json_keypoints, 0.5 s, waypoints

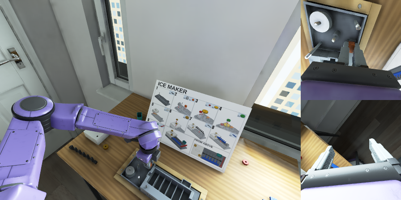R 311 -545 234, 23 -29 -93, -78 -62 0, 94. L 424 143 33, 0 0 -100, 97 -22 0, 15. Base. Camera 131 29 641, 73 27 -63, 34 -94 0
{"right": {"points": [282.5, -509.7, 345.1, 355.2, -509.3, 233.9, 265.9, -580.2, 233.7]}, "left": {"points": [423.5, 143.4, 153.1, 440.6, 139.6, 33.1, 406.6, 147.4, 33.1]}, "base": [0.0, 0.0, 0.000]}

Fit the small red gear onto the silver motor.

{"right": {"points": [286.4, -504.4, 344.9, 359.1, -502.7, 233.8, 271.1, -575.2, 233.5]}, "left": {"points": [423.6, 144.0, 164.9, 448.0, 138.4, 44.9, 399.3, 149.6, 44.9]}}
